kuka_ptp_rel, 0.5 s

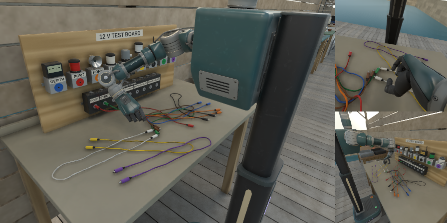R joints 78 7 -112 65 -61 97 80, 422 -19 86, -12 -43 -90, -96 27 0, 15, tips 17 26 107, 17 68 108, 6 44 74, -10 40 66, -21 39 60. Torso joints 757. Base. Camera -170 574 557, 53 -71 -46, -78 -62 5

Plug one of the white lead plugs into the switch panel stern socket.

PTP_REL {A1 -4.49, A2 -2.54, A3 -1.37, A4 -6.91, A5 -1.83, A6 -1.51, A7 -3.52}
GRIP(14.6)
